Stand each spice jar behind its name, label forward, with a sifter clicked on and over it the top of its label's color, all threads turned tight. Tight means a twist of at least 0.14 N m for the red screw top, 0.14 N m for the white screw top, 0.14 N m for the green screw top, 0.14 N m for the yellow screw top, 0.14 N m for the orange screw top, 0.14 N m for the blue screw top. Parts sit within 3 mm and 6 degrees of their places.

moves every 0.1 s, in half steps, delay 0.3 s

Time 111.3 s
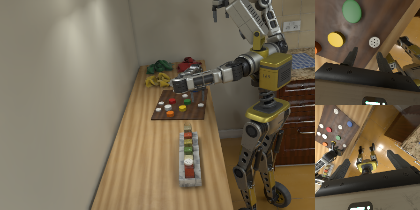C527 R592617763500600500576500565110e655595749 L540728703500600499600500507056e511667637

hold
hold
hold
L498514500
L498528500
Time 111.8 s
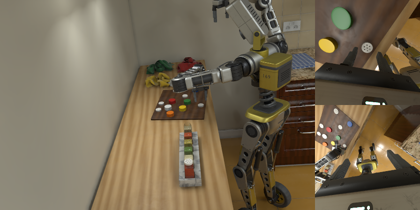C527 R592617763500600500576500565110e655595749 L544730707500600500600500507056e511669643

L498536500
L498534500
L500528500
L500518500
L500510500
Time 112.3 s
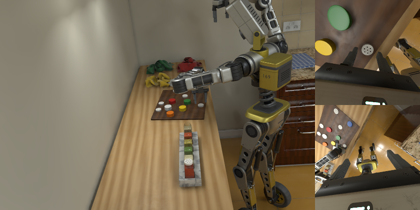C527 R592617763500600500576500565110e655595749 L543735707500600500600500508056e511671643

L500506500
hold
hold
L500500500500500500460
L500500500500500500460
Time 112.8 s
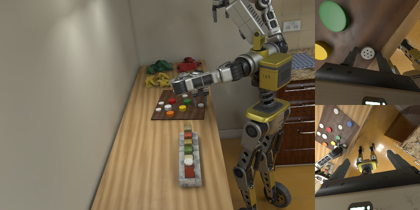C527 R592617763500600500576500565110e655595749 L543740707500600500600500507056e512673643

L500500500500500500460
L500502500500500500490
L500502500500500500490
L500502500500500500490
hold
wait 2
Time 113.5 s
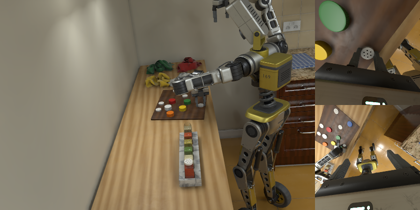C527 R592617763500600500576500565110e655595749 L543740707500600500600500507037e512673643

hold
L497478495
L491456489
L477452475
L460462454
L441470431
L427476415
L422476407
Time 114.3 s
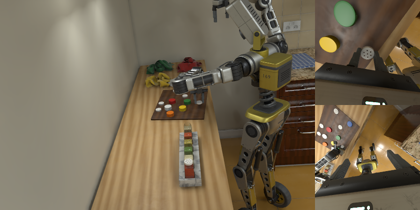C527 R592617763500600500576500565110e655595749 L540732703500600500600500507037e512670638

L422476403
L423476399
L425476397
L429476396
L431474396e557488435
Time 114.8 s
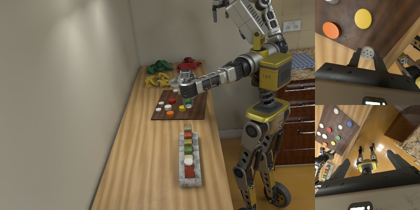C527 R592617763500600500576500565110e655595749 L520725679500600500600500507037e520663609

L434472394e556496443
L438472393e553498455
L442472389e547494464
L447472388e543496469
L451474382e540500473
